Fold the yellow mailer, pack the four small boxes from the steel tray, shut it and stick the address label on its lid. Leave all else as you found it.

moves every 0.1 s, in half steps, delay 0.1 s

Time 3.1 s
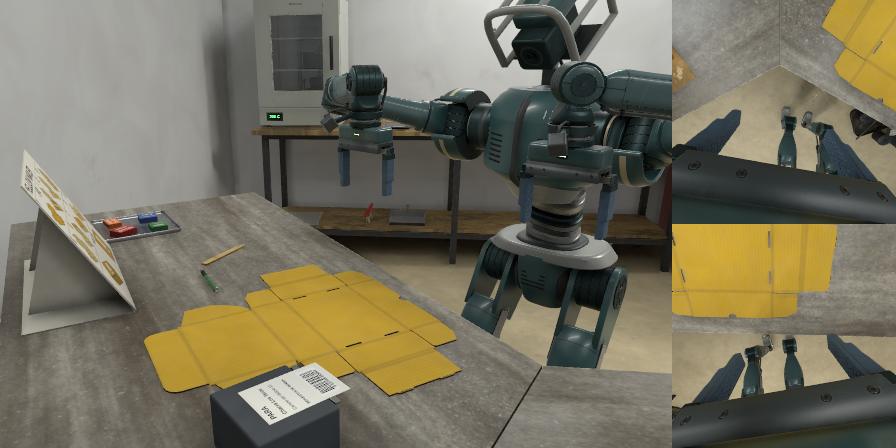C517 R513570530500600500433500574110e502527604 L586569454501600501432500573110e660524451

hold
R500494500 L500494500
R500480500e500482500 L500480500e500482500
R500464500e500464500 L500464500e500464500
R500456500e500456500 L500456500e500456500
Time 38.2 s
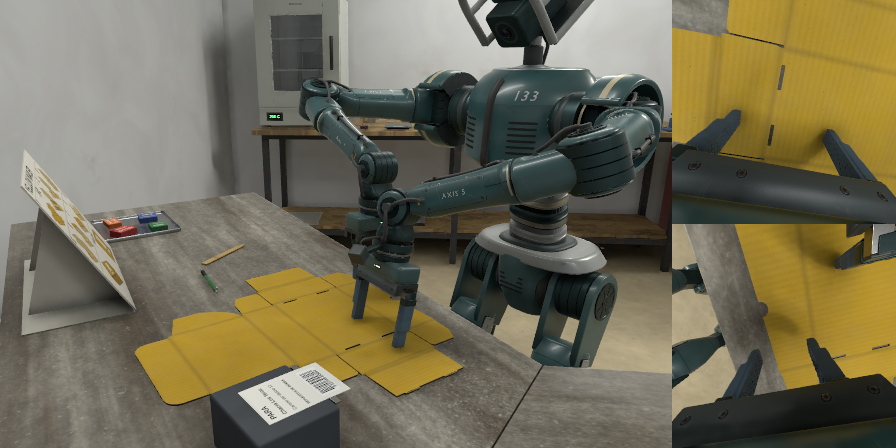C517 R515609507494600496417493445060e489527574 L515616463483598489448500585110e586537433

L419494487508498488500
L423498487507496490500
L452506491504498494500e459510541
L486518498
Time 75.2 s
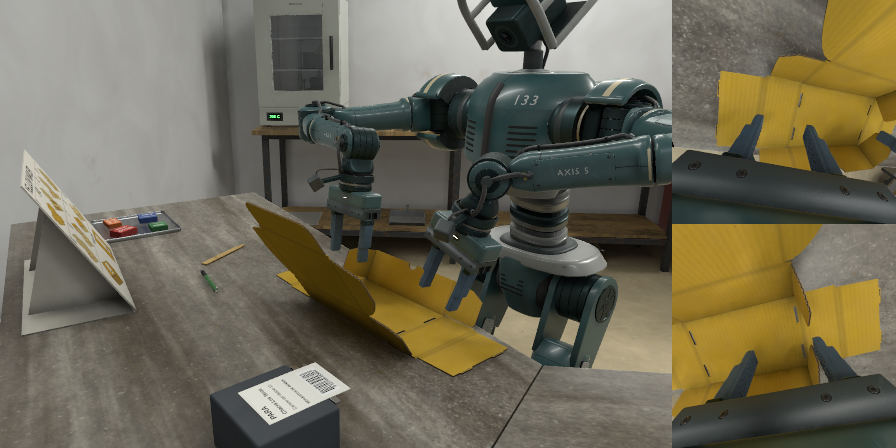C517 R504599505489599492440500580079e488541582 L540597454470594518447468578049e624531420

R514544474e506516471 L528496436526506508500e565526498
R505558491 L522502439528506507483e543522502
R499560498 L482514451530502504500
R500558500 L442532465532500498487
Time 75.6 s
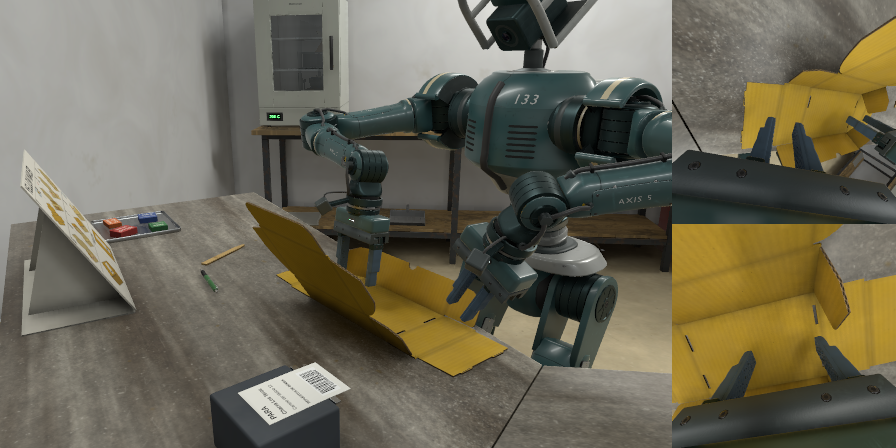C517 R507609500488599492440499580080e489545575 L545597440466586538451449571022e638535420

R500546500 L423542472534500497500
R500532500 L423542472534498497487
R500524500 L430538473530498497500
R500520500 L438534476525498497500
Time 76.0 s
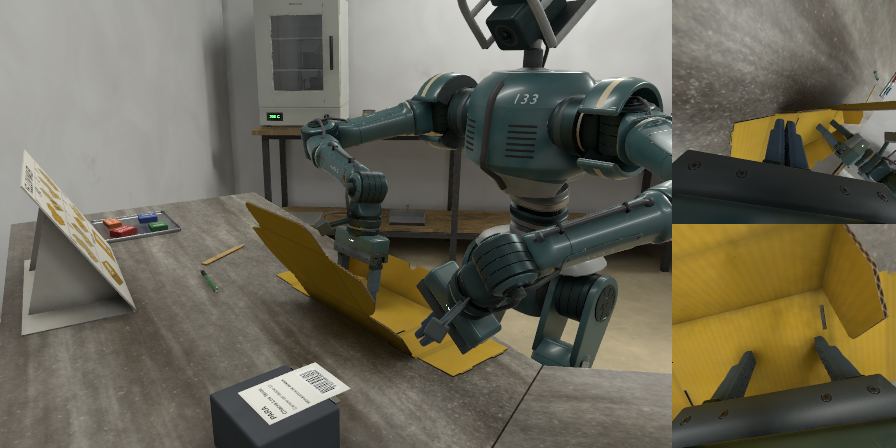C517 R507617500488599492440500580079e490550575 L529606434467574559450434555000e620544421

R500526500 L451528481521498497500
L475516489
hold
L498502496500498500500
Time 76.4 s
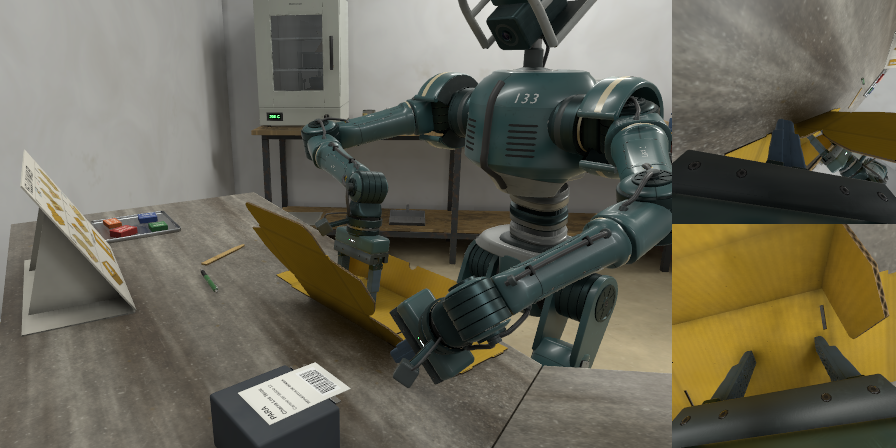C517 R507617500488599491440500580079e490551575 L522610431468567567448428547000e603552426

hold
hold
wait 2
L497502497
L497504497
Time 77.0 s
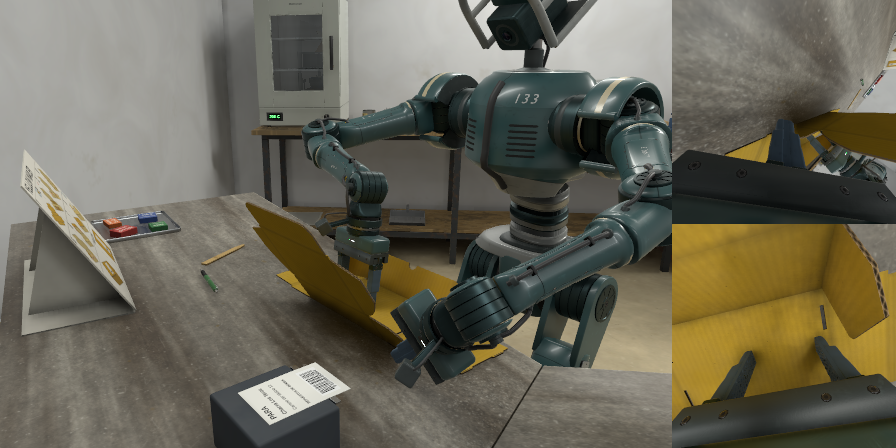C517 R507617500488599491440500580079e490551575 L522610431467567567448428546000e604552426

hold
hold
hold
L488522527
L483538554e499512503
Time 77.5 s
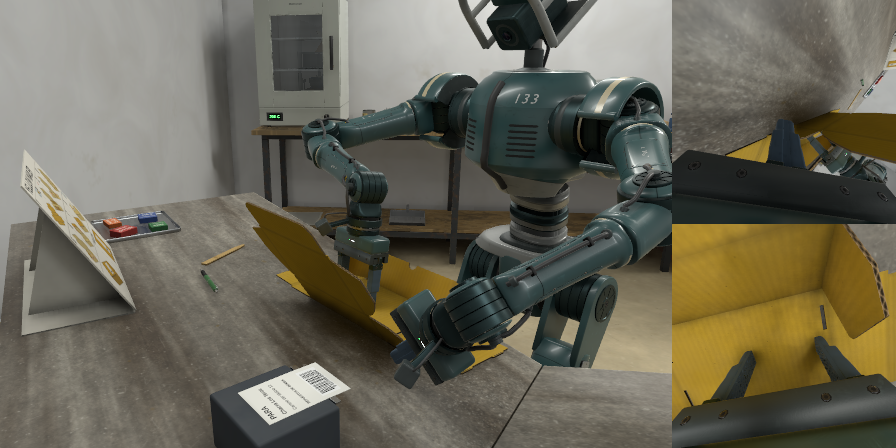C517 R507617500488599492440500580079e490551575 L521610431467567567448428546000e604552426

L497532556500498500500e517504494
L516514543498498501500e538496487
L530498532493498510500e563488479
L534486526488500521500e580482478
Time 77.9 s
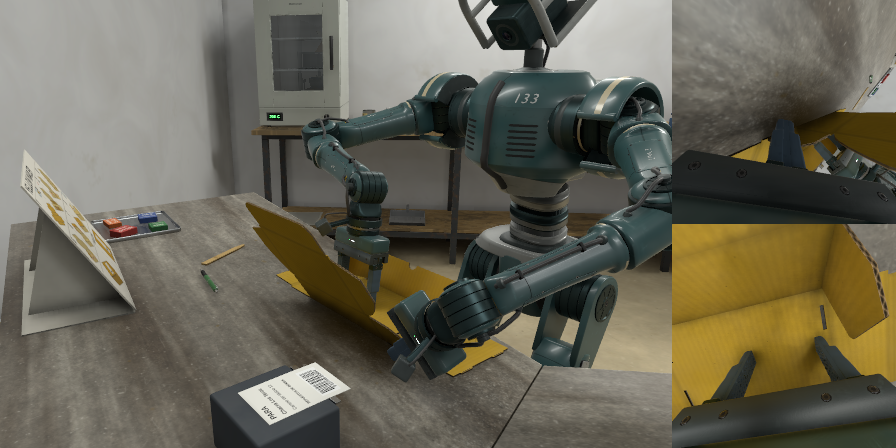C517 R507617500488599492440500580079e490551575 L522615443465567565449428547000e607553425

L528484531481500524500
L514480535476500524500
L505480544474500521500
L499484549473500517500
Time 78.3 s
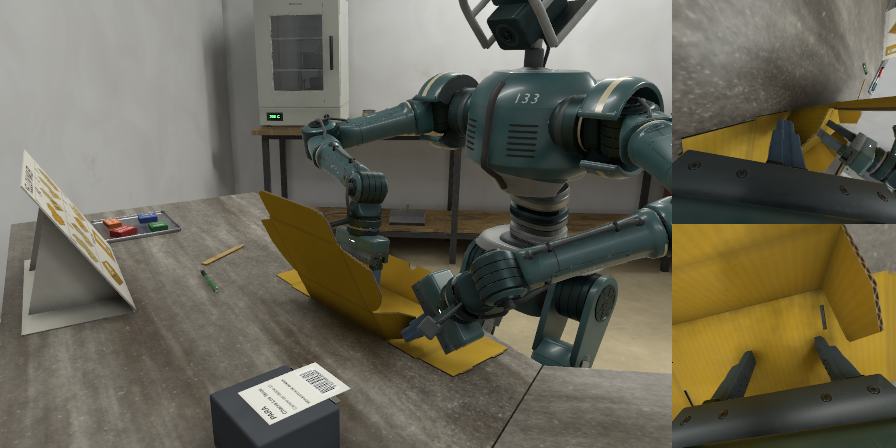C517 R507617500488599492440500580079e490551575 L527611450453570554462429558000e623549421

L494492554470498512500
L488500554469496505500
L475506551470494496500e434450504
Re503514501 L463512544470492488500e411456513
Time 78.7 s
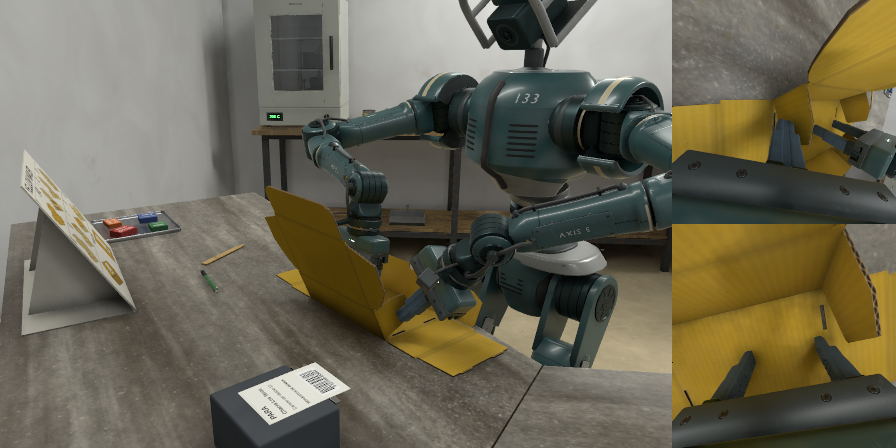C517 R507617500488599491440500580079e490551575 L526609462447577536465441573000e623541420

L450516530469490486500e402474521
L443518515472490487500e405486529
L462514504483492492500e439492522
L484506499
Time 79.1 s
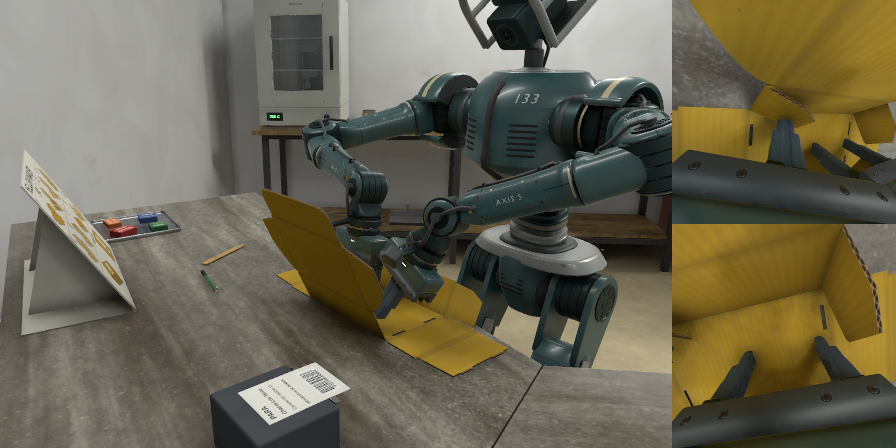C517 R507617500488599491440500580079e490551575 L515612469453587515456462581000e602535424

hold
hold
hold
L502502499
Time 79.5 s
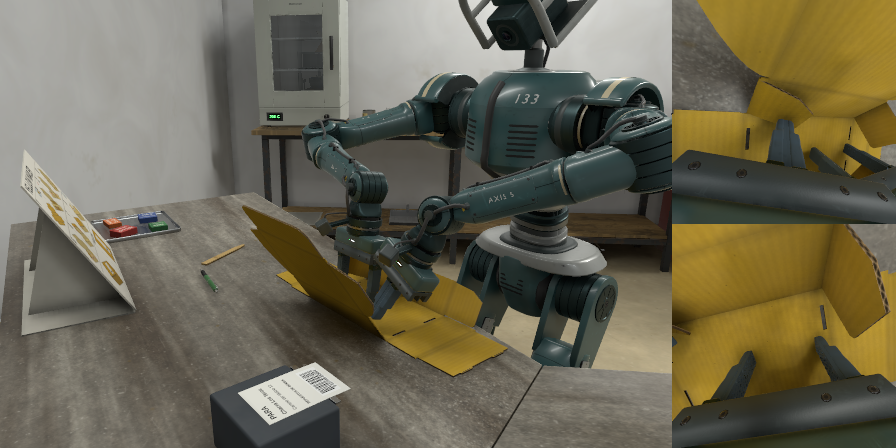C517 R507617500488599491440500580079e490551575 L515612468453587514455462581000e600534425

L520494495511504504500
L538486491521508508500
L545488483525508511500
L539494475525508511500
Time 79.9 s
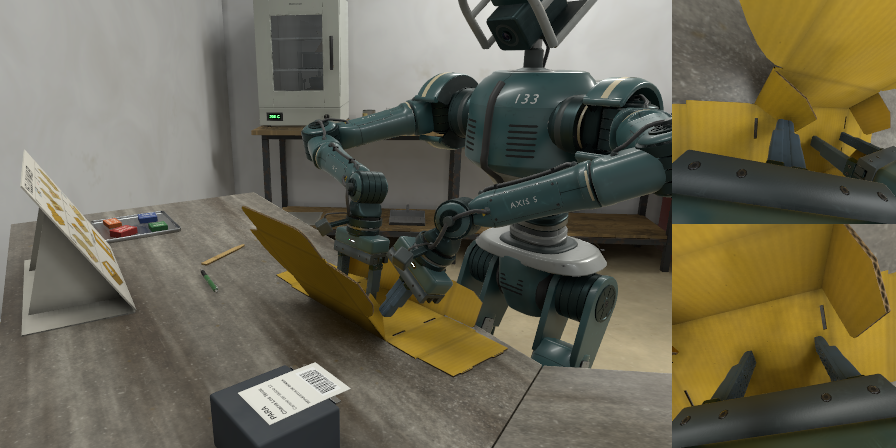C517 R507617500488599492440500580079e490551575 L521610467450583524459453578000e607535423

L529496462527508510500
L517494452526508508500
L507498448525506502500
L505498454524504495500
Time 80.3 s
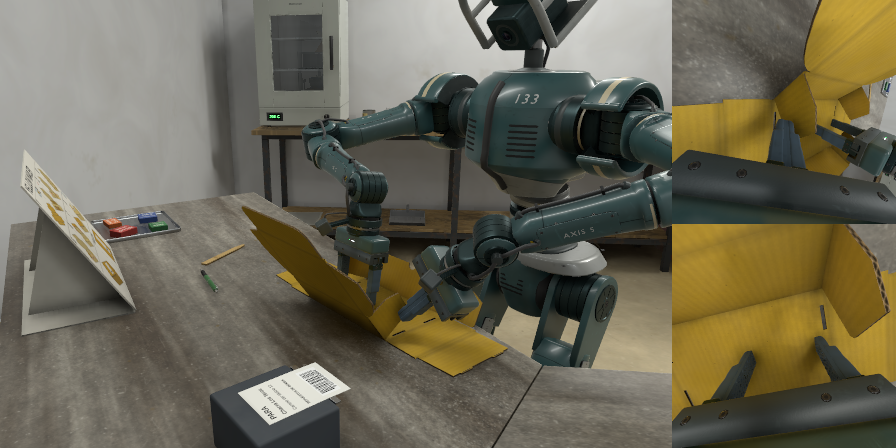C517 R507617500488599491440500580079e490551575 L527608459447573542467436569000e623540420

L525470469517502494500
L549442486505502496500
L555454510492500488500
L547486531483498477500e513458499
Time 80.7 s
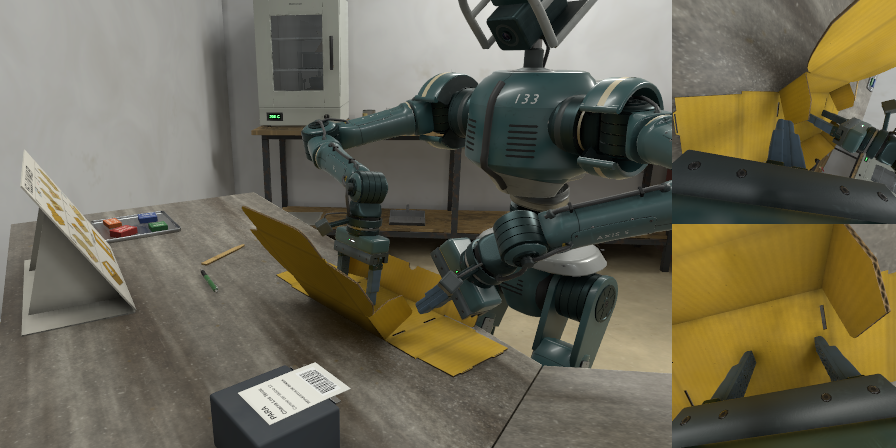C517 R507617500488599491440500580079e490551575 L535600454450572549465432564000e632541420

Re503508497 L542498538480498472500e493458499
L544498537480500472500e485466500
L545498536480500472500e485470500
L545496534480498472500e477468502
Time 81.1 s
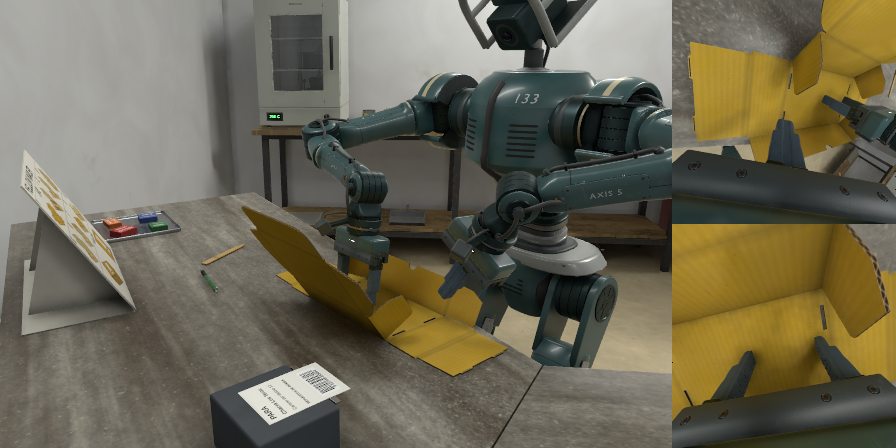C517 R507617500488599492440500580079e490551575 L545599462466586537452450572000e633533420

L545496536479498470500
L545494536480498472500
L545494534480498472500
L545498534481498474500
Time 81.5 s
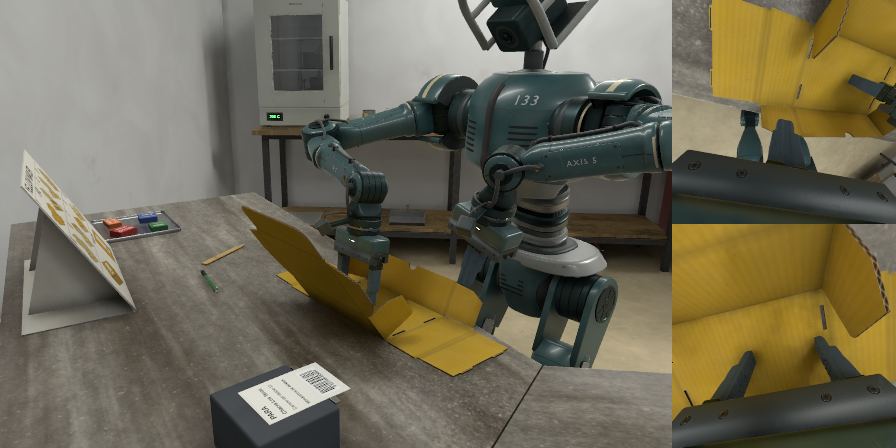C517 R507617500488599491440500580079e490551575 L555597471484596522443473577000e627526420

L552514540488500484500
L553536539497500493500
L532564521
L502582499e478536499
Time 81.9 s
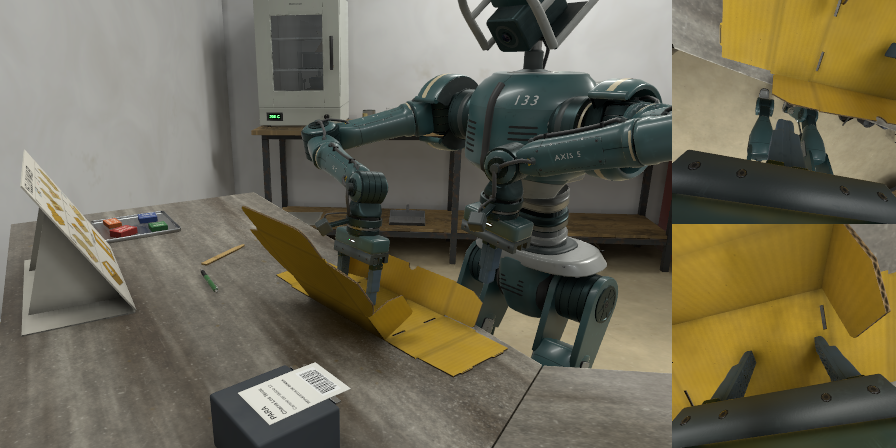C517 R507617500488599491440500580079e490551575 L566602479494599514440485579000e621525421

L474560468504500500500e491524500
L457526445506500504500e514508496
L443502443510500508500
L431494457514500511500
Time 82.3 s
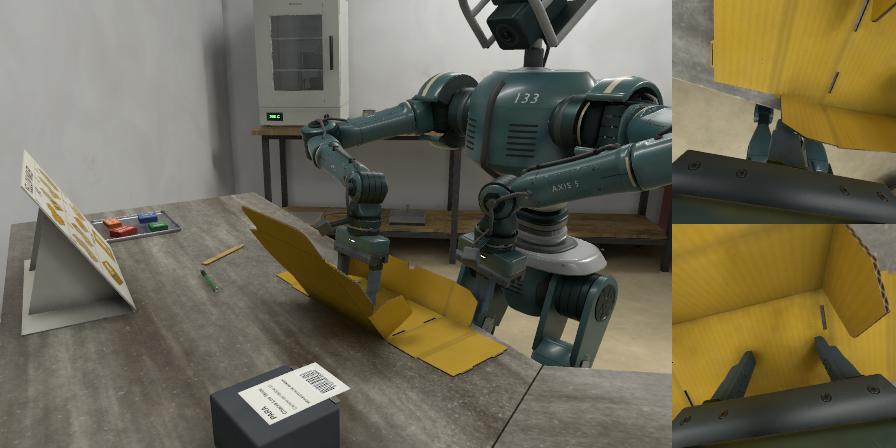C517 R507617500488599492440500580079e490551575 L561612471493598518440482578000e620530420

L423492487519498513500
L416490513522498514500
L425496537520498504500
L438502551515500495500e430506515
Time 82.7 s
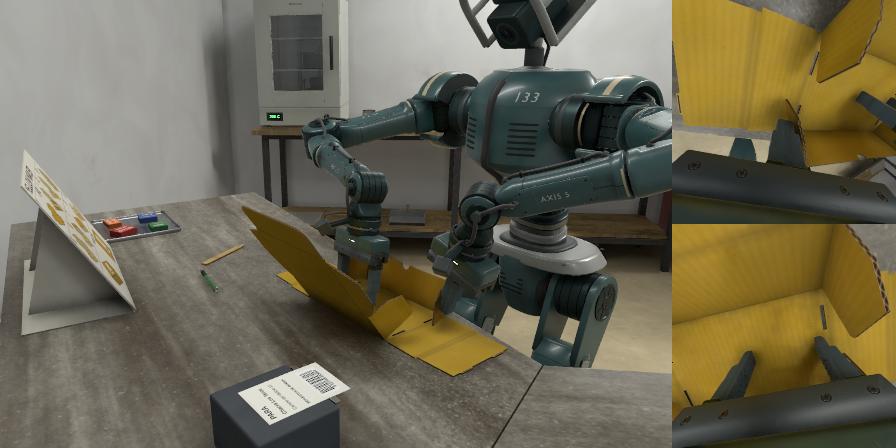C517 R507617500488599492440500580079e490550575 L544610470484594531442466574000e617532421

L462508566515500489500
L485512573511500486500
L498510547507500490500
hold
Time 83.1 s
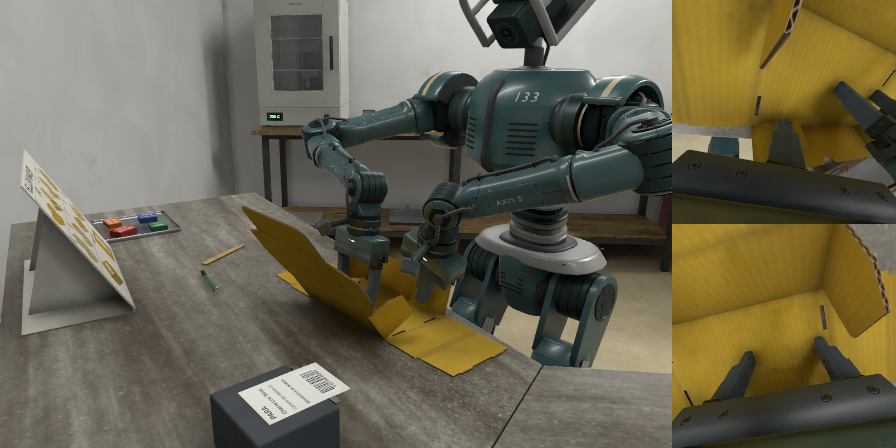C517 R507617500488599491440500580079e490550575 L538612485492592540439464571000e602535425

L500502500
hold
hold
L498500490498500501500
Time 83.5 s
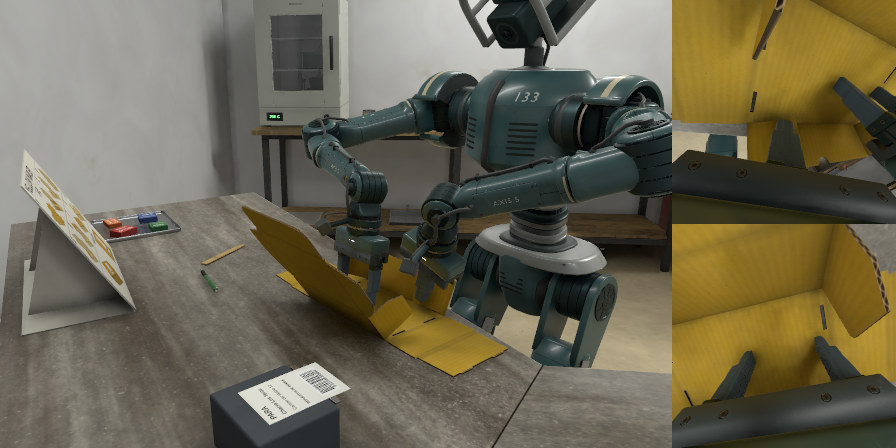C517 R507617500488599491440500580079e490550575 L538612485492591540439464570000e601535425

L501494455494500507500
L510488422490500516500
L540488424484500514500
L567492440483500506510e581474484
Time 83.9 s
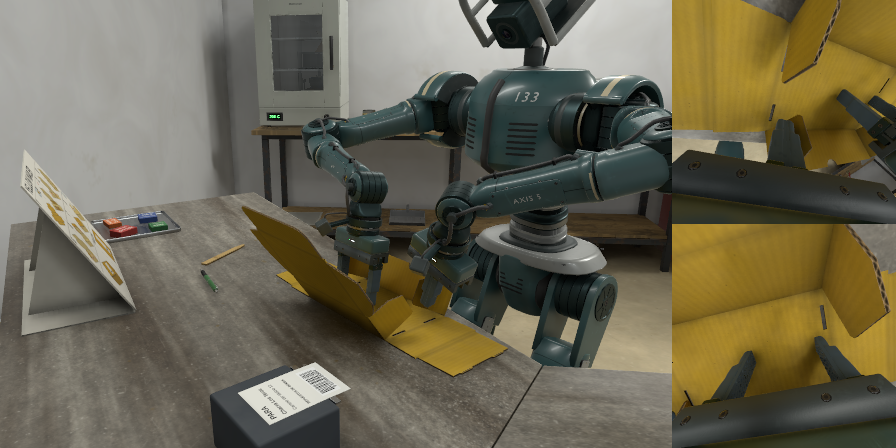C517 R507617500488599492440500580079e490550575 L541610474485593535441464572000e608534423

L560482444489500501507
L536470439495500498518
L516480449494500496500
L500500462490500493533
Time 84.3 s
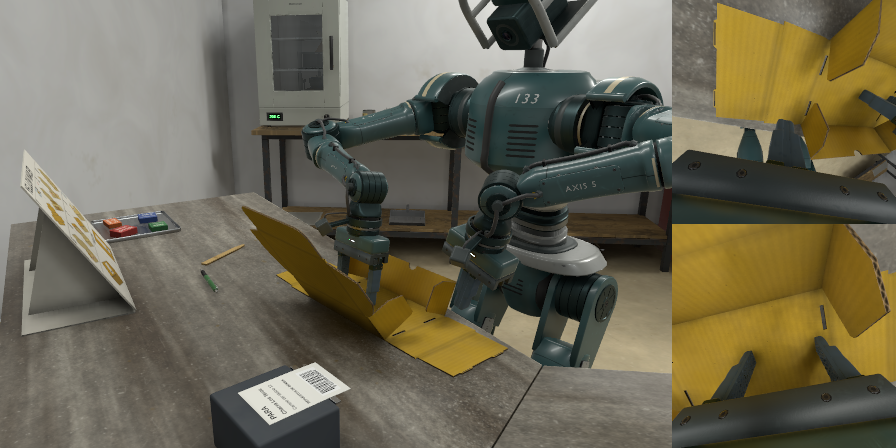C517 R507617500488599491440500580079e490551575 L552605462484595527442469575000e625530420

L493510470490500493500
L492512473490500493540
L494512472490500493535
L494510472491500495540
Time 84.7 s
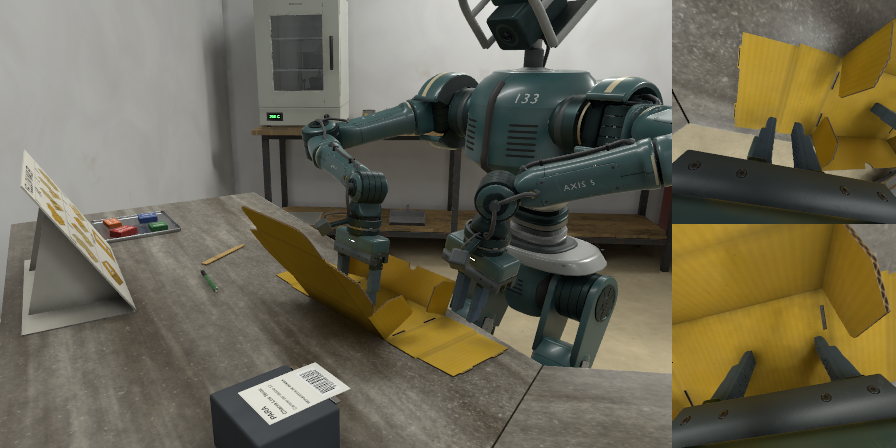C517 R507617500488599491440500580079e490551575 L551606456489597520441477577026e624529420

L494510472489500496533
L495512471489502494539
L494510472491500495500
L494510472491500495536
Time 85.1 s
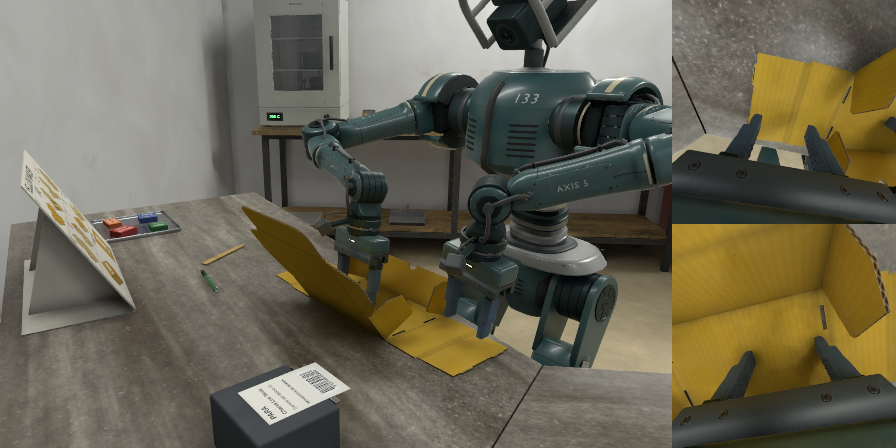C517 R507617500488599491440500580079e490551575 L551608450492599513440485579062e622529420

L495512471489500494500
L495510476491500495500
L495506485495500498500
L497504493
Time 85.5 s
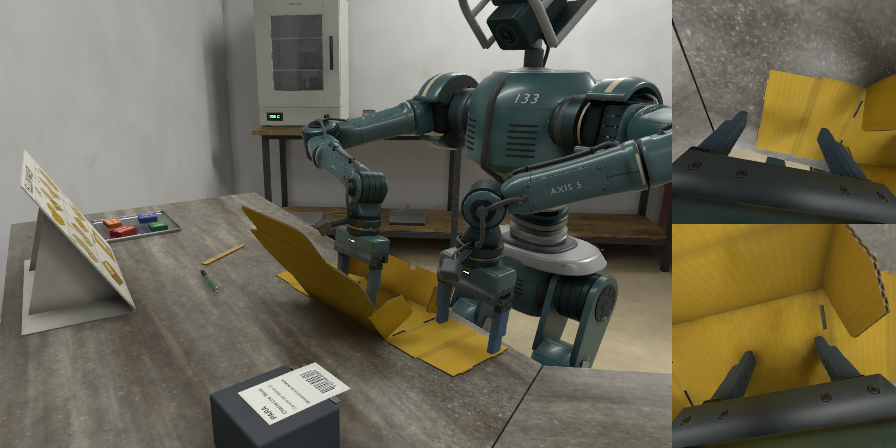C517 R507617500488599491440500580079e490551575 L550610445495600506440492580094e619528421

hold
hold
L497520499
L496538500e487506501
L496542500e481510502
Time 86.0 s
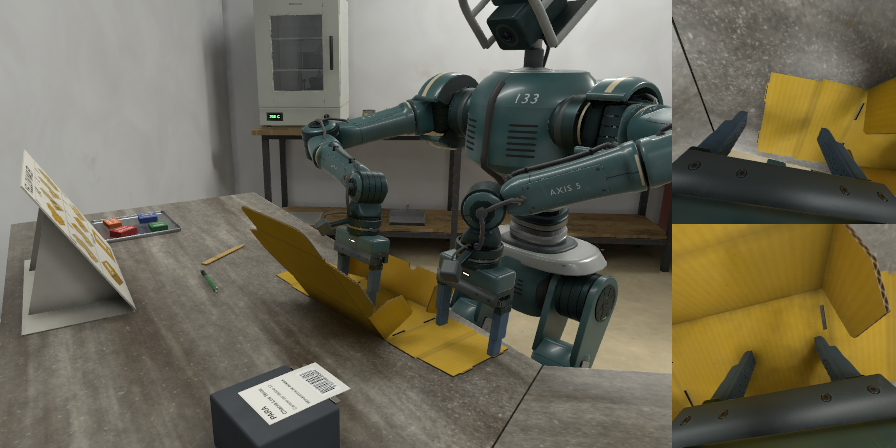C517 R507617500488599491440500580079e490551575 L550611445495600505440493580094e619529421

L497534497
L498522496
hold
hold
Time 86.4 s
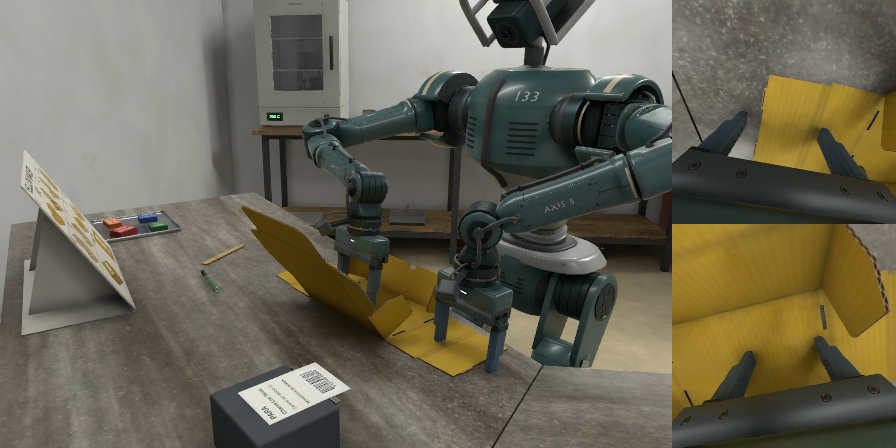C517 R507617500488599491440500580079e490550575 L550618445495600505440493580093e616531421

L492508510
L483506521
L481506524
L487506515
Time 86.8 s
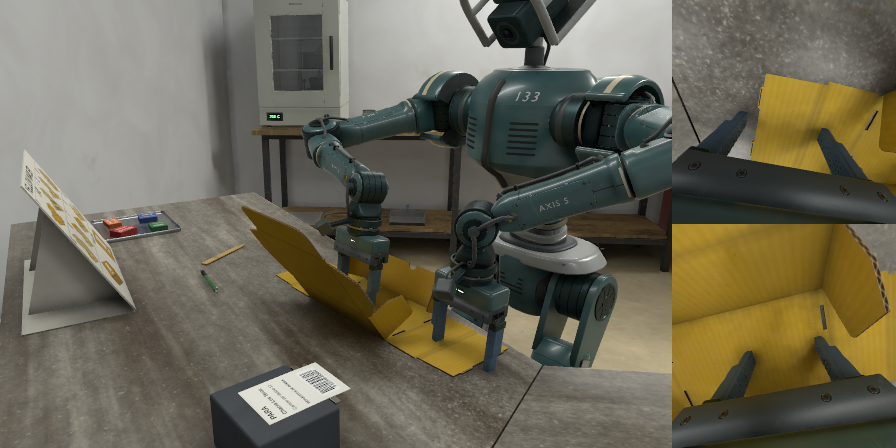C517 R507617500488599491440500580079e490550575 L548618446496600504440495580095e614531421

L492500510
L493496508
L495486503
L496480502
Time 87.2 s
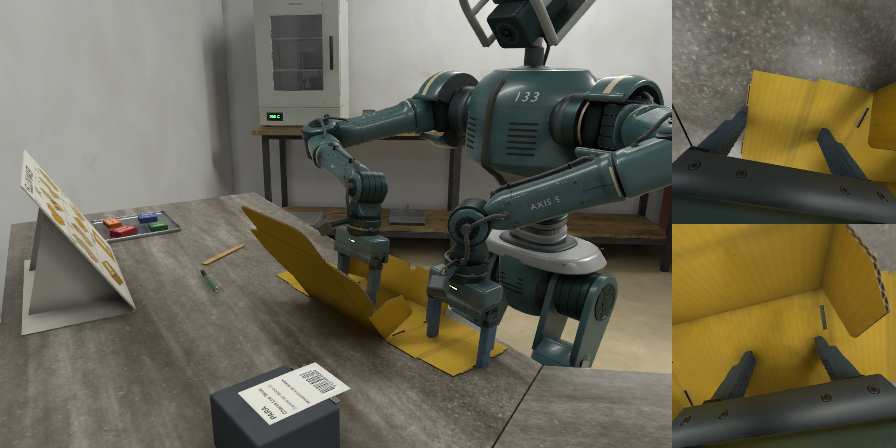C517 R507617500488599492440500580079e490550575 L547617448496600505440494580094e613531422

L500488496
L506500489
L506512489
L502520495
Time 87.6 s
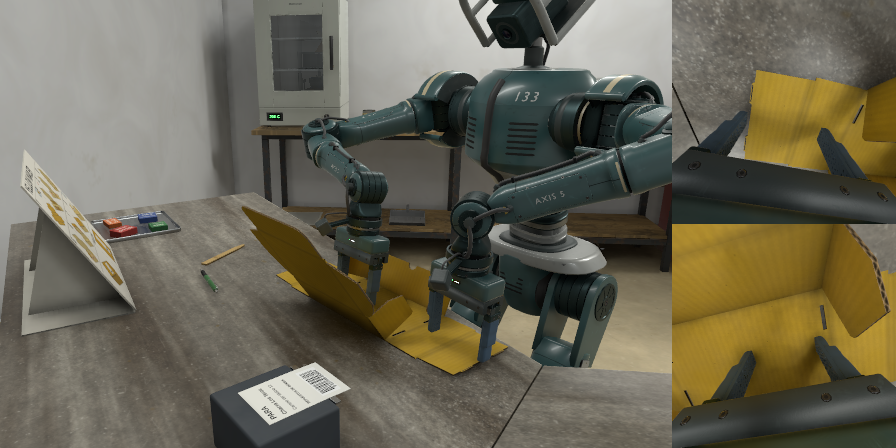C517 R507617500488599491440500580079e490550575 L548615448495600505440493580094e615530421

L496518500
L493512503
L494506505502500499500
L492504506506502504500
